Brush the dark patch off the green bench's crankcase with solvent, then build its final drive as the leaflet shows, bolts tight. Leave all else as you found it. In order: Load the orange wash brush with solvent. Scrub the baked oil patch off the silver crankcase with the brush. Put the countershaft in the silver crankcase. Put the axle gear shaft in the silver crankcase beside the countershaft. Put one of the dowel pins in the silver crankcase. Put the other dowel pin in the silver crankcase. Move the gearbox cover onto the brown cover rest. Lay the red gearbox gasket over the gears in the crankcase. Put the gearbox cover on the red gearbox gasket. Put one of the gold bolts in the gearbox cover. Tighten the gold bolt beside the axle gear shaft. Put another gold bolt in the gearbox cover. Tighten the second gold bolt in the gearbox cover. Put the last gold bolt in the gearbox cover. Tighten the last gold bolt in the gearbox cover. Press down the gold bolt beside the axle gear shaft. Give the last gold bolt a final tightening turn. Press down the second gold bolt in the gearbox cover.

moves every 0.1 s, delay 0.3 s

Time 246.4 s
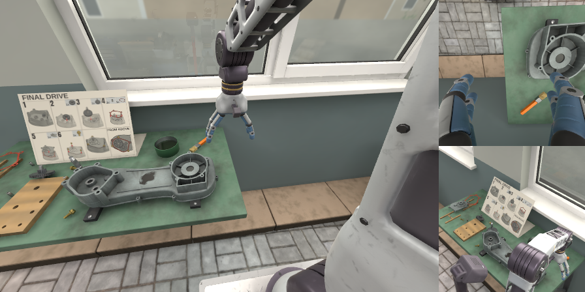C539 R508576355500600500401500486126t518426647i518574647m482574647r482426647e536472276 E492539

hold
E510500
E535500
E569500
E598500
E612499
E605499
E579499
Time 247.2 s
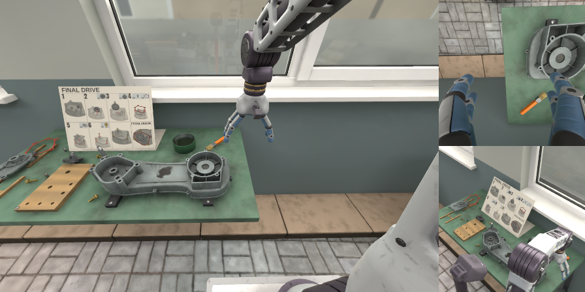C539 R524572357500600500400500499126t518426647i518574647m482574647r482426647e541469275 E505539

hold
hold
hold
hold
hold
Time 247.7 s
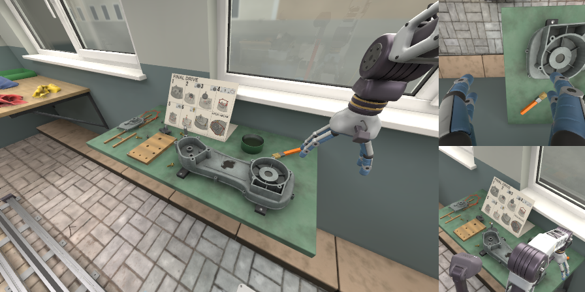C539 R583574330500600500411500545126t518426647i518574647m482574647r482426647e560471249 E528539

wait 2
R501502508500516500500t500503500i500497500m500497500r500503500
R502504516501531501500t500506500i500494500m500494500r500506500
R503506520501537501500t500509500i500491500m500491500r500509500
R503505519501538501500t500510500i500490500m500490500r500510500
R503505519501538501500t500509500i500489500m500489500r500511500
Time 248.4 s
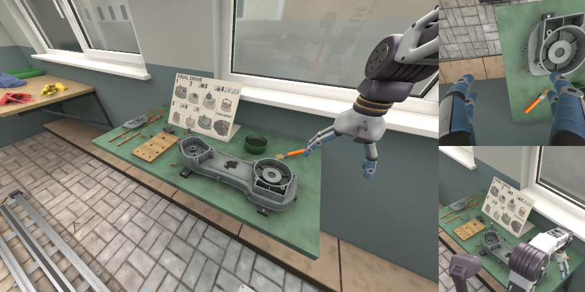C539 R586575331500600500420500561126t518428647i518572647m482572647r482428647e561471249 E529539

R503504519501538501500t500507500i500489500m500489500r500511500
R503505519501538501500t500506500i500489500m500489500r500511500
R503505519501537501500t500505500i500489500m500489500r500511500
R503505519501537501500t500506500i500489500m500489500r500511500
R503505519501538502500t500507500i500489500m500489500r500511500
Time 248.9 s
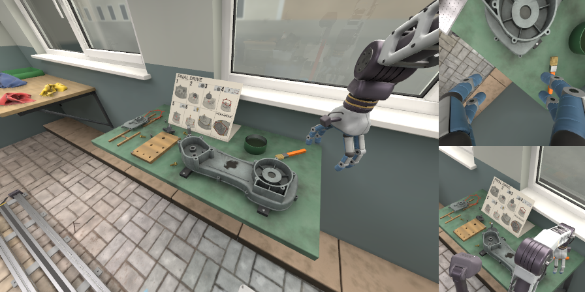C539 R587577341498600502479498598098t518442647i518556647m482556647r482444647e563474258 E529539

R503505519501538502500t500508500i500489500m500489500r500511500
R503505519501538502500t500509500i500489500m500489500r500511500
R502505519501537502500t500509500i500488500m500488500r500512500
R502505519501537502500t500509500i500488500m500488500r500512500
R503505519500538502500t500509500i500494500m500494500r500506500
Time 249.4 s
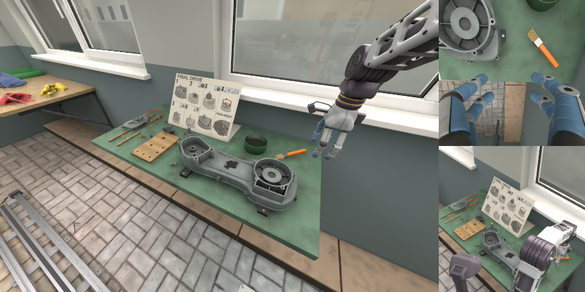C539 R589580353498600504554498584069t518454647i518538647m482538647r482462647e566479268 E529539

R503505519500538503500t500509500i500495500m500495500r500505500
R503505519501537503500t500510500
R503505519501537503500t500503499i500494498m500494498r500506498
R502504519501538503500t500512497i500481494m500481494r500519494
R502505519500538503500t500503500i500500499m500500499r500500499
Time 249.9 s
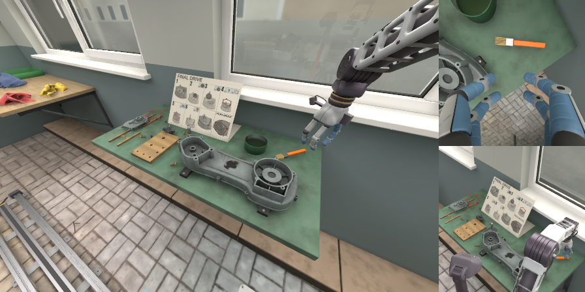C539 R590583362497600506593501536046t518466647i518528647m482528647r482472647e568483275 E529539

R503505519500538503500t500504500i500498500m500498500r500502500
R503505519500538503500t500499501i500510503m500510503r500490503
R502504519501537504500
R502505519501537504500
R503505519500538504500
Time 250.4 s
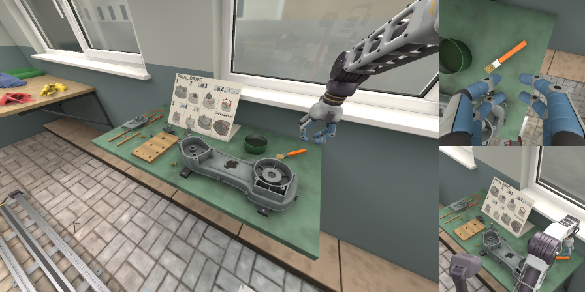C539 R591585372497600508594506467031t518474646i518521645m482521645r482479645e570488283 E529539

R503505519500537504500
R503507516500532503500
R502508513500526503500
R501510509500517502500
R500512505
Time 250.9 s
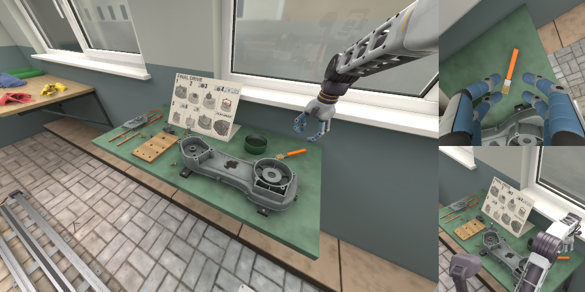C539 R593588383496599511551511415036t518474646i518526647m482526647r482474647e571494290 E529539

R499510502500502500500
R500506501
R500503500
hold
hold
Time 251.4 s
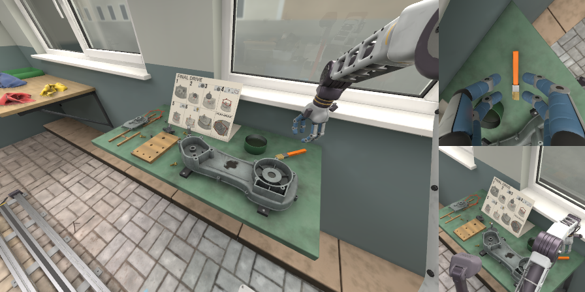C539 R593593386496599511532512406036t518474646i518526647m482526647r482474647e572498295 E529539

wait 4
R498511498i500499500m500499500r500501500
R496521495t500504499i500493498m500493498r500507498
R495526495t500501500i500499500m500499500r500501500
R495525496501501500500t500503500i500496499m500496499r500504499
R497526499t500499501i500502501m500502501r500498501
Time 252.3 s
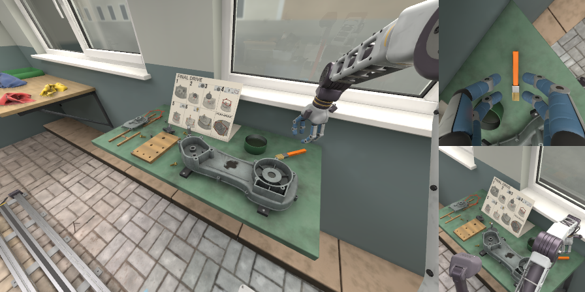C539 R592597386496599511532512406035t518474646i518526647m482526647r482474647e572498295 E529539

R498523501
R499515501
hold
R500500500
hold
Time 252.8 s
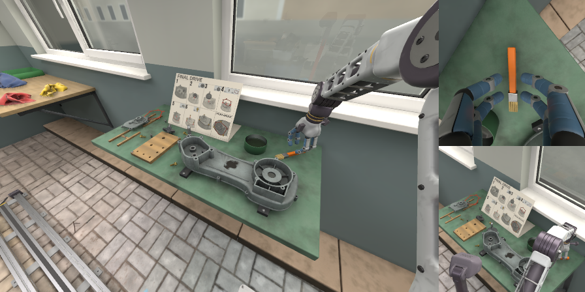C539 R590610385496599512531512406032t518476647i518524646m482524646r482476646e572501298 E529539

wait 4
R500507501
R500515502
R499516502
R499511501
R500508500
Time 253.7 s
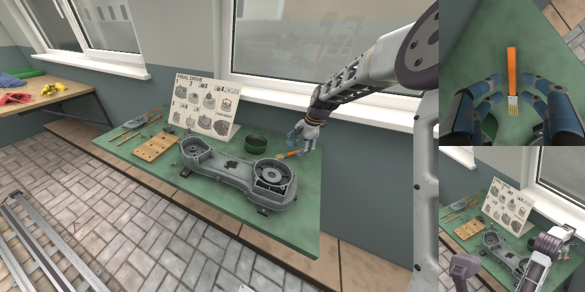C539 R590611385496599512531512406032t518476647i518524647m482524647r482476647e572502299 E529539

R500507501
hold
hold
Rt500502500i500498500m500499500r500502500
Rt500505500i500495500m500495500r500505500
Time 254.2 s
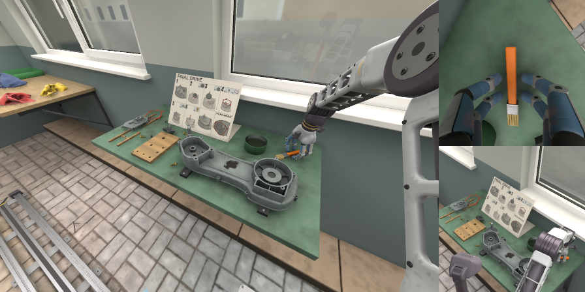C539 R590617385496599512531512406032t518476647i518524647m482524647r482476647e573505301 E529539

Rt500505500
R500501500t500505500i500495500r500505500
Rt500505500i500495500m500496500r500505500
Rt500505500i500495500m500496500r500505500
Rt500505500i500495500m500496500r500505500
Rt500505500i500495500m500496500r500505500
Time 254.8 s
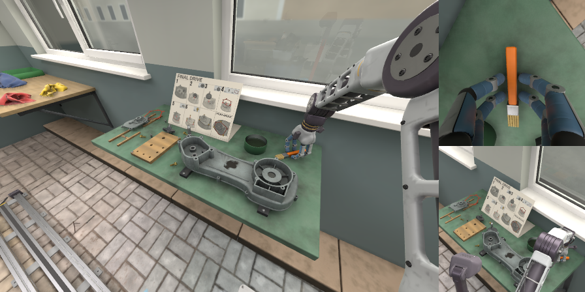C539 R590617386496599512531512406020t518483647i518518647m482519646r482482647e573505301 E529539

Rt500501500i500499500m500496500r500505500
Rt500506498i500492497m500493498r500508497
Rt500519491i500474487m500475488r500525487
Rt500530483i500460474m500461475r500539474
Rt500532480i500456469m500457470r500542470
hold
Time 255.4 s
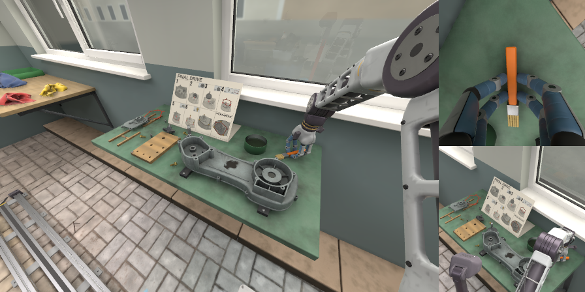C539 R590617386496599512531512406012t518487647i518515647m482515647r482487647e573505301 E529539

R500499500t500530481m500458471r500540471
R500495499
R500489499
R501483498
R501481498
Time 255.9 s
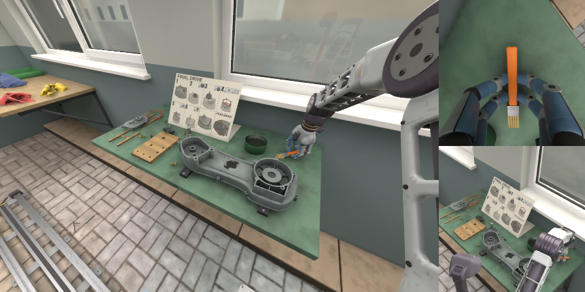C539 R590617385496599512531512406009t518489646i518514646m482514646r482489645e573505301 E529539

R501485498
R500491499
hold
hold
hold
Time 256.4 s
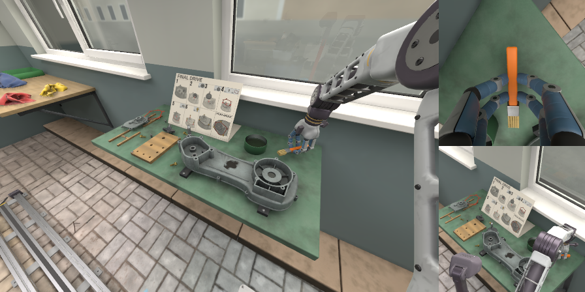C539 R591609385496599512531512406009t518489646i518514646m482514646r482489645e572501298 E529539

R500485500
R500471500
R500464500500499500500
R500465500
R501459500500496501500
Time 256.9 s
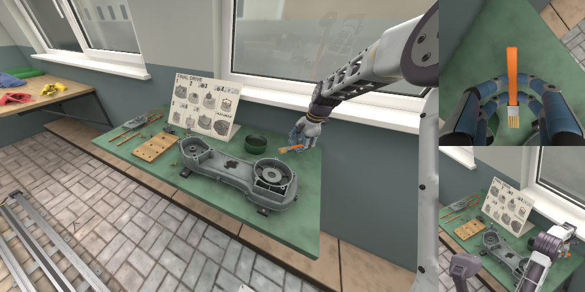C539 R590604384496599512531513406009t518489646i518514646m482514646r482489645e572500297 E529539

R500455500501491502500
R499452501502486502500
R496453501504482503500t500529482i500456469m500458470r500539473
R489465503506476504500
R482478506507471505500
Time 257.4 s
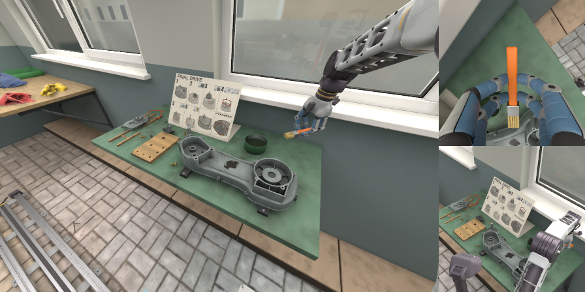C539 R590583384493599512540514409009t518489646i518514646m482514646r482489645e571494291 E529539

R476491509509467506500
R472498509511465506500
R470501509513464505500
R470501509515464505500
R471501509516465505500
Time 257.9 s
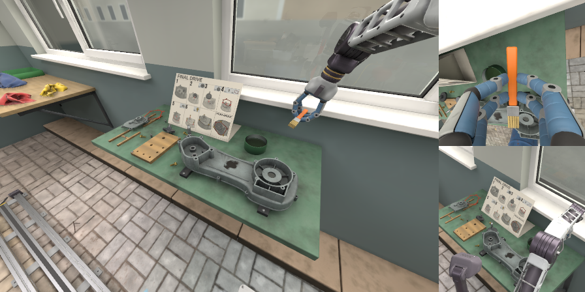C539 R579569388475595519580531449009t518489646i518514646m482514646r482489645e571491287 E529539

R471501510518466504500
R470500510520466504500
R470500509521467503500
R471501509522469503500
R471501510524470503500
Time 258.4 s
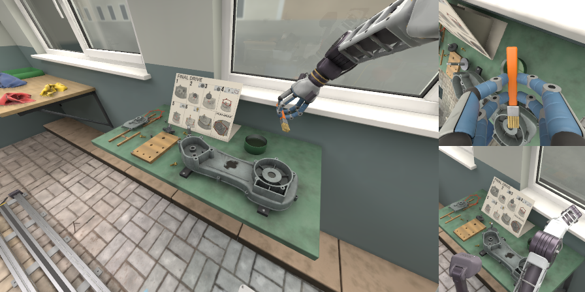C539 R562569393454585524588543519009t518489646i518514646m482514646r482489645e570493290 E529539

R471502510525471503500
R472503509525472502500
R476507508522476502500
R480513507519481502500
R486519504514487501500
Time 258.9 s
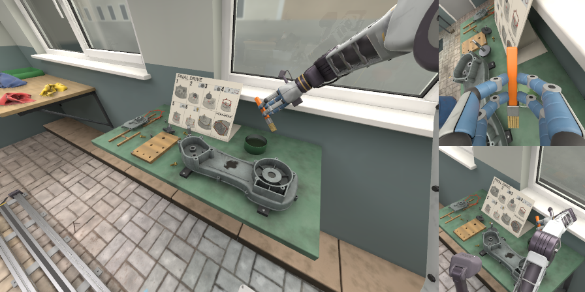C539 R546570398435571527559524577009t518489646i518514646m482514646r482489645e568496294 E529539

R491525503509491501500
R496530501
R499535500
R500535500500500500500
R500535500
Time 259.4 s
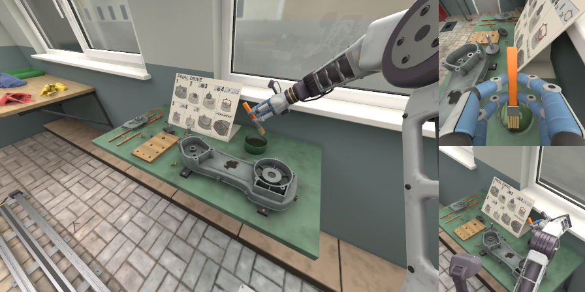C539 R539581401427563527539506592009t518489646i518514646m482514646r482489645e568502300 E529539

R500529500
R500522500
R501512500
R500504499
hold
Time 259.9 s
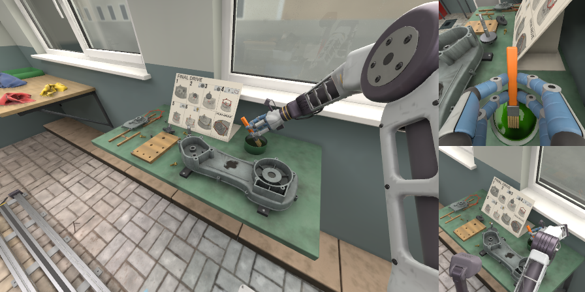C539 R539596401427563527539506592009t518489646i518514646m482514646r482489645e569508304 E529539

hold
R500490500
R500481500
R500478499
R499480497
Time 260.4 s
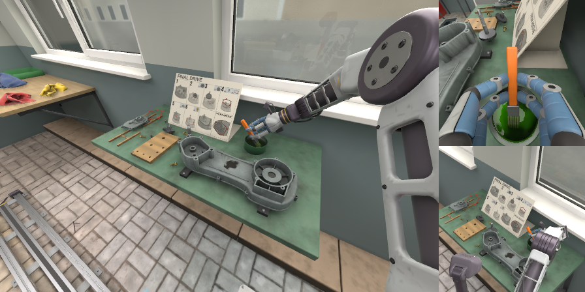C539 R539598400427563527540506592009t518489646i518514646m482514646r482489645e569509305 E529539

R495480492
R490483485
R484486476
R480488468
R475491461i500456468r500539474
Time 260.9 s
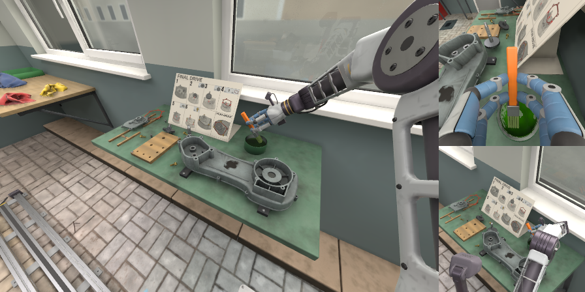C539 R537586397427563527540506592009t518489646i518514646m482514646r482489645e567501299 E529539

R472493456
R470494453
R470494452
R470494452
R470494453
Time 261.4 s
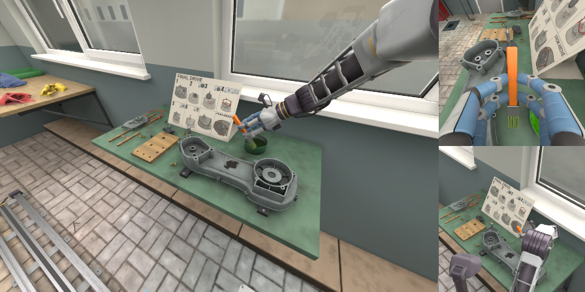C539 R525582378428563527540506592009t518489646i518514646m482514646r482489645e562489287 E529539

R473497458
R478500466
R487506480
R495510491
R499510498
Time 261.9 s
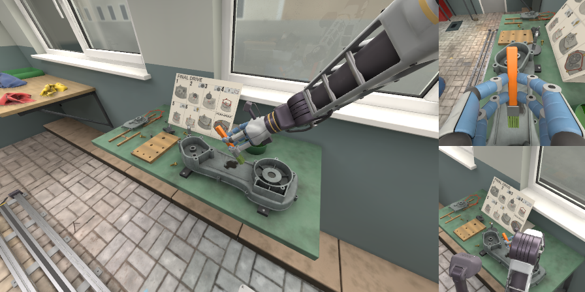C539 R509580352428563527540506591009t518489646i518514646m482514646r482489645e554477265 E529539

R500506500
R500503500
Rm500457469
hold
hold
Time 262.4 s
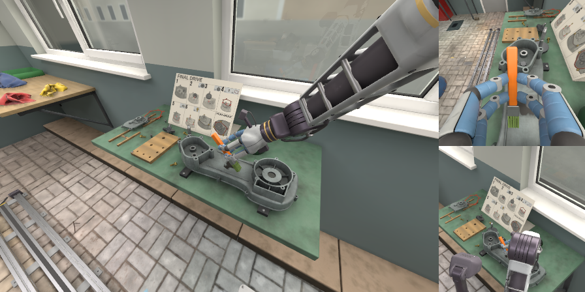C539 R508584350428563527540506592009t518489646i518514646m482514646r482489645e553477266 E529539

hold
hold
hold
R498506501
R496511503501501499500
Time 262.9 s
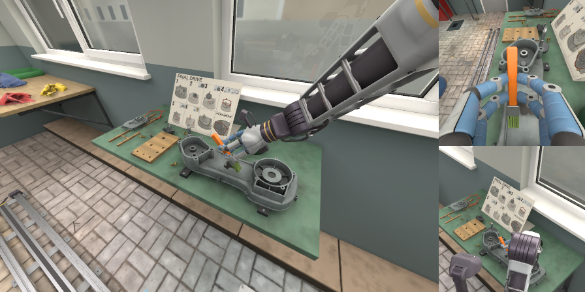C539 R508583350428563527540506592009t518489646i518514646m482514646r482489645e553477266 E529539

R494512504
R490508505
R480504511
R472502515
R477501513
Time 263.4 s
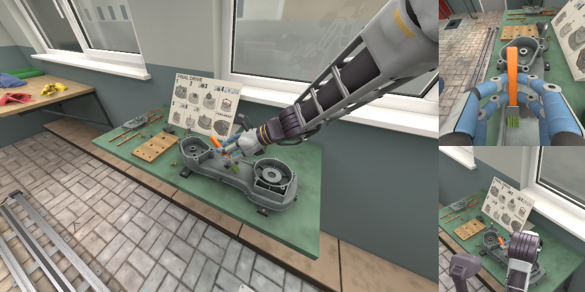C539 R506587351428564528540505591009t518489646i518514646m482514645r482489645e552478269 E529539

R489501508
R510501499
R526501492
R524502493
R510502499
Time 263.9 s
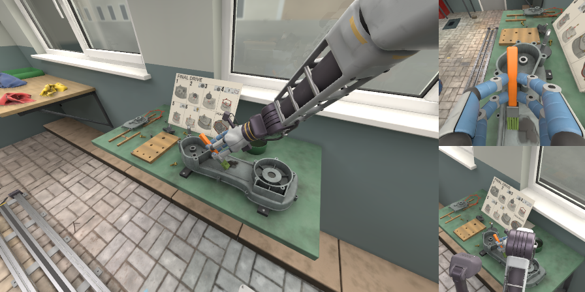C539 R497588356429565528540505591009t519489646i518514646m482513645r482489645e548481273 E528539

R490502508
R476501514
R480501512
R495501506
R515501497
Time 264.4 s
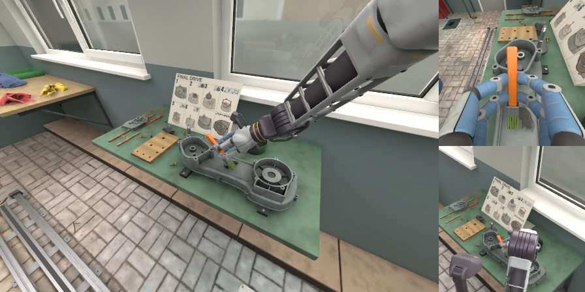C539 R499588357429565528540505591009t519489646i518514646m482514645r482489645e549481274 E529539

R527501492t500528483i500455467m500459471
R523503494t500530481i500457470m500459472r500541471
R508502501
R488502509
R476501514
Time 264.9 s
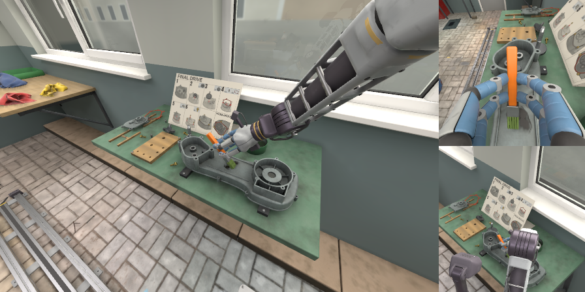C539 R505588357429564528541505591009t519489646i518514646m482513645r482488645e551481273 E529539

R481501511
R498501504
R517501496
R528502491
R522504494
